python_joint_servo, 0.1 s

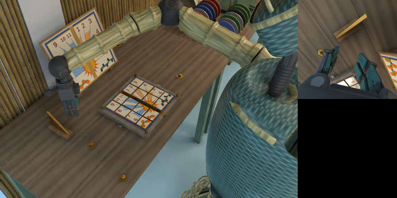R joints 103 -7 74 75 -71 -78 25, 705 324 127, -1 -1 -100, 79 -62 -1, 55. Torso joints 647. Base. Camera -109 682 1095, 47 -48 -74, -71 -71 0
arm.servo_j([1.806, -0.118, 1.292, 1.302, -1.247, -1.356, 0.441])
arm.gripper.move(0.055)
torso.move(0.647)
base.move(0.000, 0.000, 0.000)

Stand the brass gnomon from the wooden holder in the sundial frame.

arm.servo_j([1.800, -0.210, 1.268, 1.147, -1.214, -1.359, 0.736])
